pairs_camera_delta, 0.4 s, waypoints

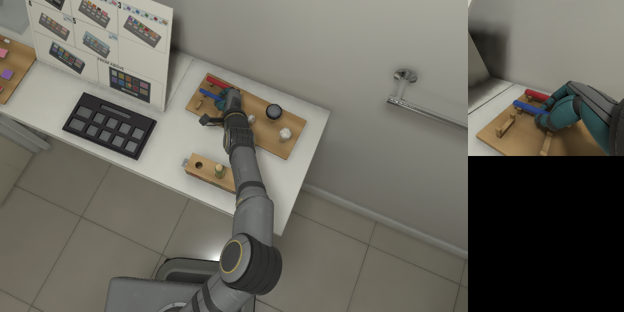R -42 -160 1011, -50 -15 85, 47 -88 12, 1, tips 13 29 104, 14 49 105, 6 37 58. Camera 947, 0 -29 -96

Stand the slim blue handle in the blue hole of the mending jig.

position x=-1 y=-7 z=-25 rotation rx=+0.0 ry=+0.5 rz=+0.1 grip=-1 thumb thumb_x=+1 thumb_y=+11 thumb_z=-4 index index_x=+2 index_y=-11 index_z=-4 middle middle_x=+0 middle_y=+0 middle_z=-4
